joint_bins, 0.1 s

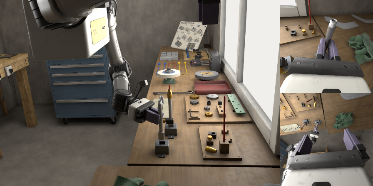R joints 101 41 -84 119 104 -98 80, 424 -146 488, 0 0 -100, 0 -100 0, 94. L joints 3 30 -78 118 114 49 81, 269 -9 136, 83 -51 -22, -52 -86 2, 13. Torso joints 670. Camera 327 -931 555, -12 94 -33, 99 10 -7

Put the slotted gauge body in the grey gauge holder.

128 128 128 128 128 128 128 255 128 128 128 128 128 128 128 18 128
